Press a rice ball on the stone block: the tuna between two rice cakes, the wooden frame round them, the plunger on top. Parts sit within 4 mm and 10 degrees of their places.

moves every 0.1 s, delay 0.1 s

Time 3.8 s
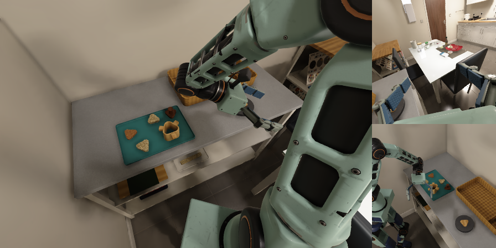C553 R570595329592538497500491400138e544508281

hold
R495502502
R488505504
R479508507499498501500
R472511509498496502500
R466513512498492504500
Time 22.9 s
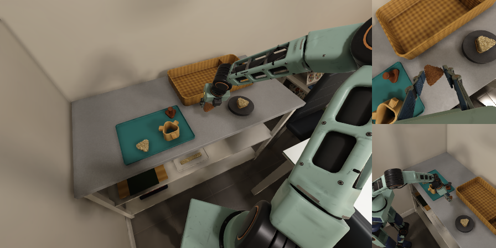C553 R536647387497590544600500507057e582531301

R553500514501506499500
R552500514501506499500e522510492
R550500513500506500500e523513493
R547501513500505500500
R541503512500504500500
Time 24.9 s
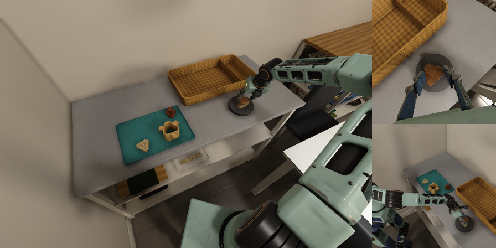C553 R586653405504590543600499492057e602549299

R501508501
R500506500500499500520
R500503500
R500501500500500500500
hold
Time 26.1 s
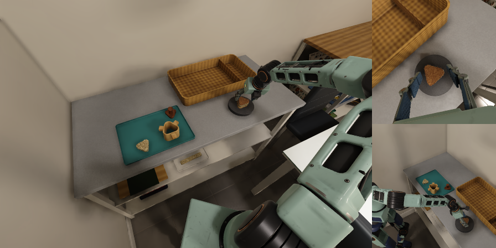C553 R586654406504590544600499493077e602551300

R477478487500498500500
R464485481500494500500
R455492477500491500500
R451497475499488500500
R450499474499485501500e496491494
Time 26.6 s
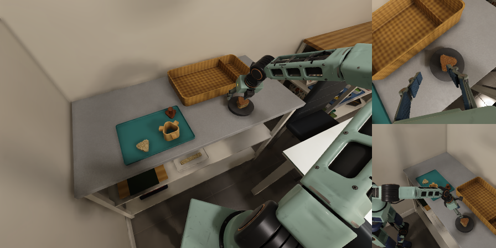C553 R566646395499590544600499506077e597538295

R450500473499484501500e498494495
R451500473500483500500e496494497
R450500474500483500500
R450500473499484501500
R450500473499484501500
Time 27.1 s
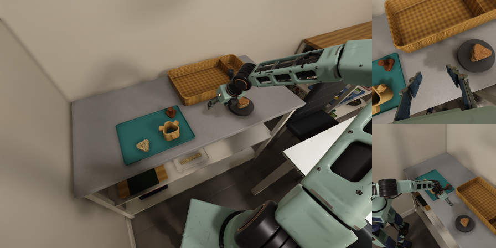C553 R539645381485590541593499535077e594534294

R450500474499484500500
R450500474499484500500
R450501473499484500500e492502510
R451500473499484501500
R450500473499484501500
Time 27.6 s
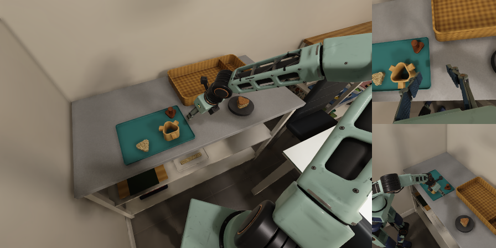C553 R512646366474590534579499562077e588533299

R450500473500484500500
R450500473500484500500
R451500473499484501500
R451500473499484501500
R451501474500484500500e480511520
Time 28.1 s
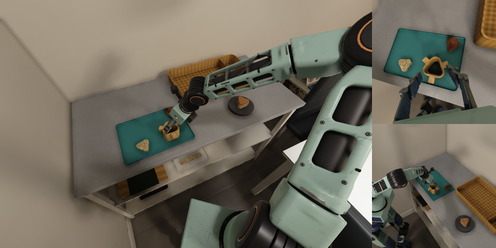C553 R487646353466590526559500580077e580534305

R451502474500485500500
R455506476499488500500
R461511479499491500500
R470517486500494501500
R478522493500497501500
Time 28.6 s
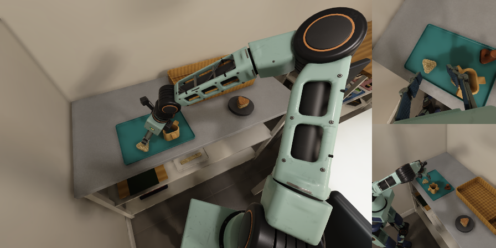C553 R464649341462591517540500592077e565539316

R485522499
R490518502500499500500
R495510502
hold
R501500500
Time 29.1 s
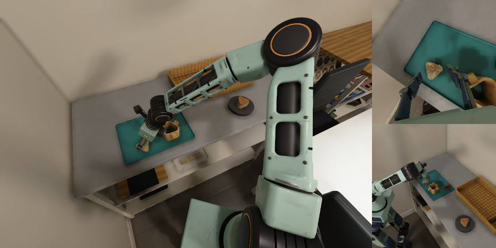C553 R457658341461591516537500593077e556544322

hold
hold
hold
R498507501500502500500e497506504
R495514502500503500500
R493518502500503500500
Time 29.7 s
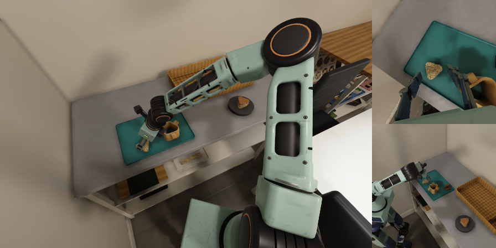C553 R457659341461591517538500592077e556545322

R493516502500502500500
R496513501
R498509501
R499505501
hold
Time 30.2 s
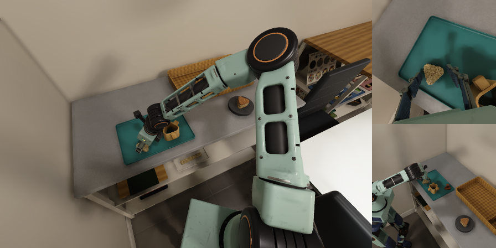C553 R454667342462591517541500591077e551551326

hold
R500500500500500500473
hold
hold
hold
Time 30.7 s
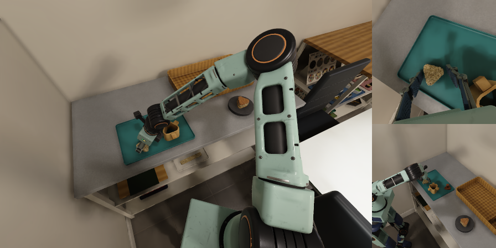C553 R454667342462591517541500591069e551551326

hold
hold
R500500500
hold
hold
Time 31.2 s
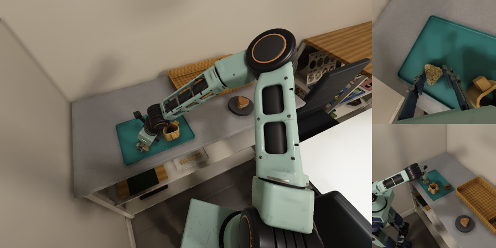C553 R454667342462591517541500591051e551551326

hold
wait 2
R500490500
R500479500
R502469501e511483490
R506464503500501500500e517482488
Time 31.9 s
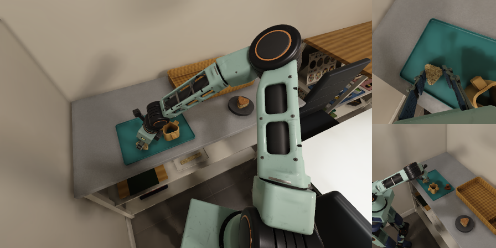C553 R454663342462591518541500591050e552547324

R520466510500504500500
R535473516500507500500
R545485520499510501500
R550495523499513501500
R551500523500515500500
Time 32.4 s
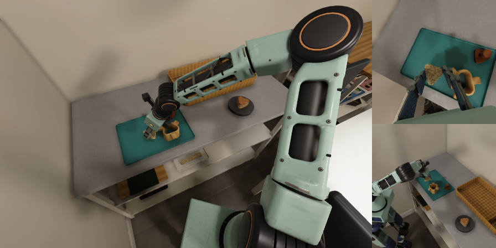C553 R468648348463591521550500586050e566538315

R551500523500516499500e524491482
R551500523500516499500
R552500523500516500500
R552500523500516500500
R552500523500516499500
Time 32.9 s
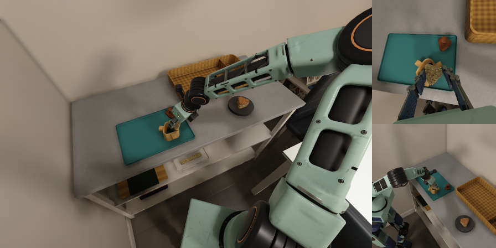C553 R496648360471591531573501568050e579533304

R551500523500516499500e516498487
R551500523500515499500
R553500523500516500500
R551500522500516500500
R551500523500516499500
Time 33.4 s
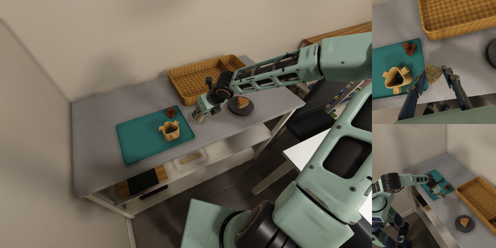C553 R527648374482591538591501541050e590532296

R552500523500516499500
R552500523500516500500
R551500522500515499500e511507496
R552500522500516499500e510508498
R551500522501516499500e508508500
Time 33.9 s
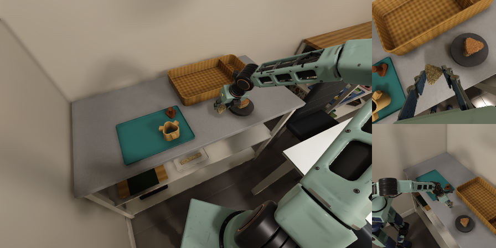C553 R553648385493591541599501515050e594535294

R547500521501513499500e508509501
R542500519500510500500e509510501
R537499516500507500500e509510501
R532499514501504499500e508510501
R525500511501502499500
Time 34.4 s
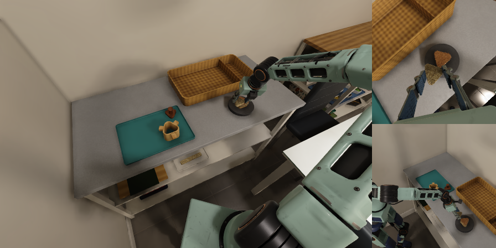C553 R577647395502591541600501493050e600541294

R519500508
R511499504500501500500
hold
hold
R500500500501500499500
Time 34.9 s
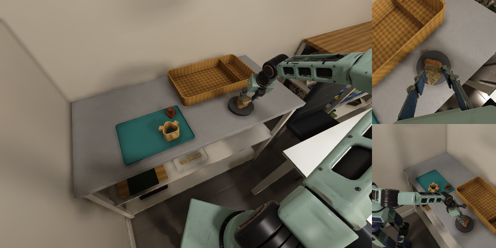C553 R586647399503591541600500491050e603544294

hold
hold
R499502506
R500505511
R500507514
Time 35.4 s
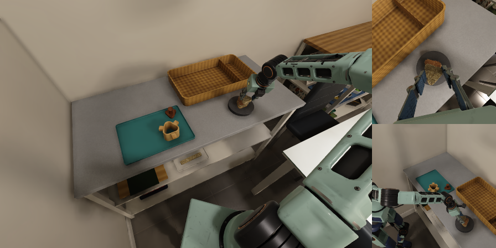C553 R586647400504591542600500491050e602544295

R500508514500499500500
R500509510
R501510505
R500508502
R500506501500500500526
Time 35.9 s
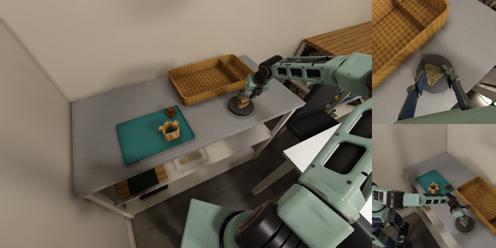C553 R586652406504591542600500492050e602550300

R500504500
hold
hold
hold
hold
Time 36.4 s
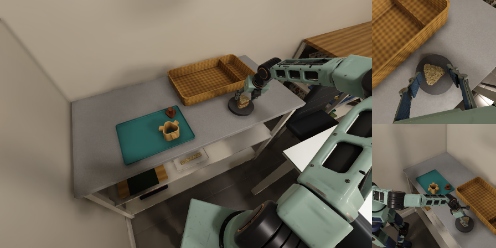C553 R586654406504591542600500492077e602551301

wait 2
R500490500
R498481499
R489476494
R478477488500500500514
R466483482e489477492
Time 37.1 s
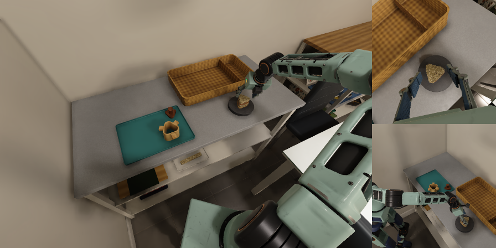C553 R584647405504591542600500492077e601546299

R458490477500500501529
R454496475
R453499474499500500516
R452500474
R452500473
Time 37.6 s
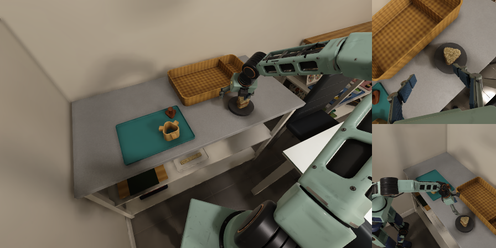C553 R562642393504591542600500492113e591533296

R452499473
R452499473e476487501
R452500474
R453500474
R453499474
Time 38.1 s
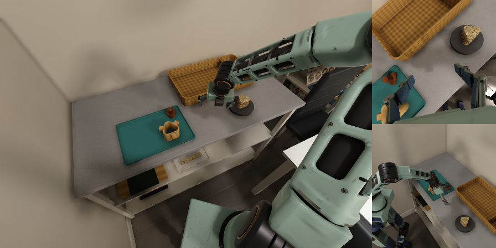C553 R536642378504591542600500492118e576524296

R453500473
R452500473
R452500474e477498507
R453500474
R454500474
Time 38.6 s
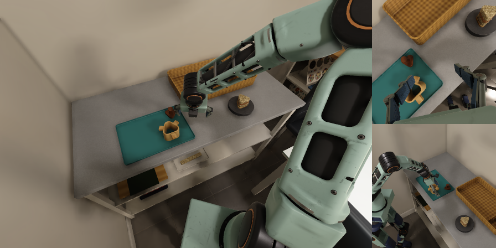C553 R510642364504590543600500492118e561520298

R457501477
R461503480
R468509486
R474514492499500500500
R485517499
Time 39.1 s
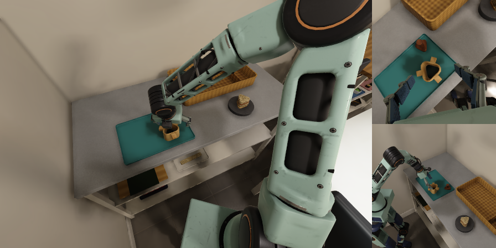C553 R488643353504590543600500492118e547522303

R494516503
R499510503
Re503504504
R500500500
hold
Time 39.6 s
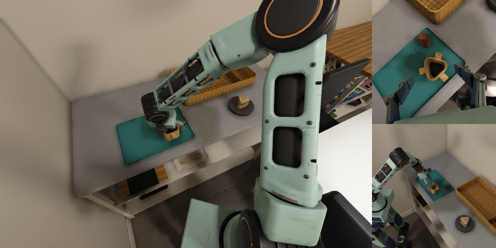C553 R484650353504591542600500491118e544527309

R500501500
R499506503
R499512506
R499517508
R499519509
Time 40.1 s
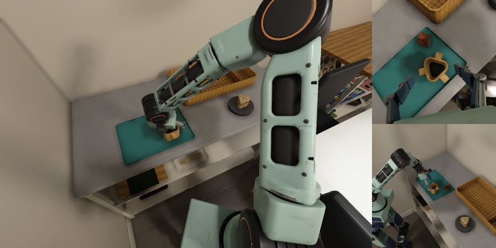C553 R483652354504591542600500492118e543529311

R499518508500500501500
R500515507
R501510505
R501507503
R500504502
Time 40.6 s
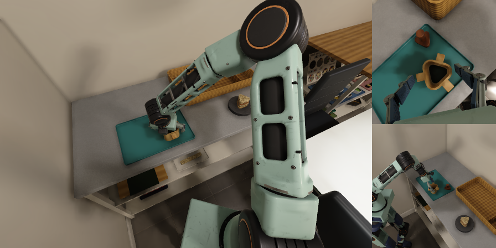C553 R483661358503591541600500491118e542535316

hold
R500500500
R500499499500500500477
hold
R500500500
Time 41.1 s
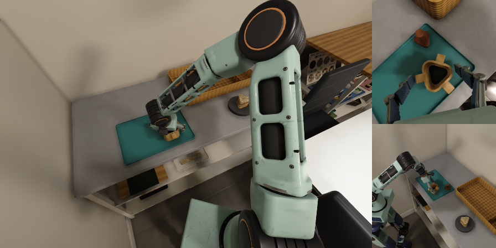C553 R483662359503591542600501491116e541536317

hold
hold
hold
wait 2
R500491500
R500481500
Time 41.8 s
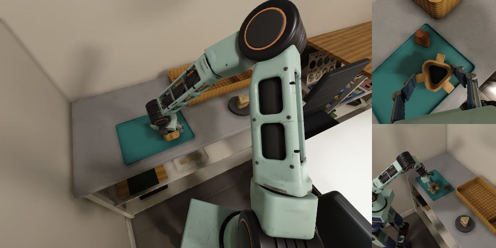C553 R483662359503591542600501491099e542536317

R500470500e509484487
R503465502
R515464508
R528468514
R540479519
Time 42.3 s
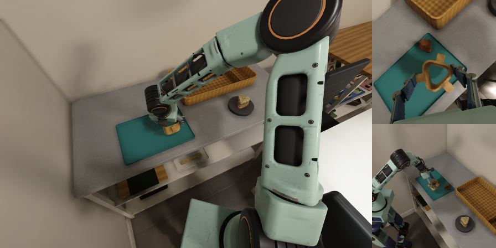C553 R486646360503591542600500491099e547527309

R545491522
R549498523e530499491
R549499523e529501493
R549499523e528502493
R549499523e526504493
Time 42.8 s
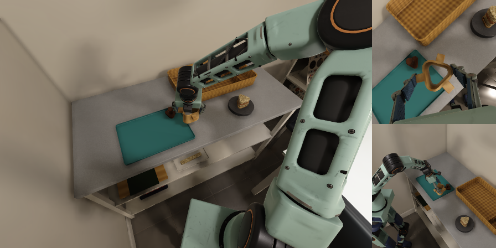C553 R510641371503591541600500492099e563523301

R549500523e526506493
R549499523501501500500e526507494
R549499523
R549499523
R549499524
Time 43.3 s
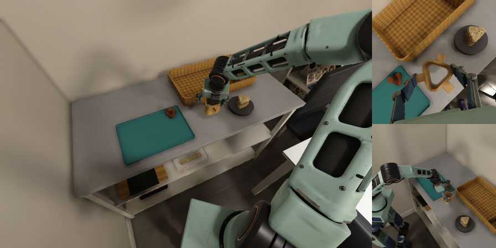C553 R537640383503591541600501491099e578526298

R548499523
R548500522501500499500
R547500522
R544499521
R540499518e520519500
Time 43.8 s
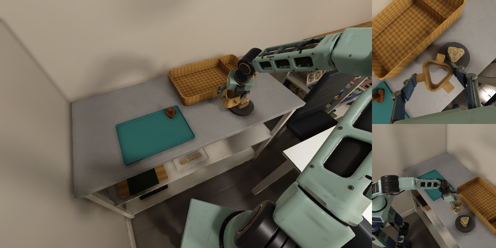C553 R563640396503591541600500491099e591534297

R535499516
R529500514
R523500511
R518500508
R510499504
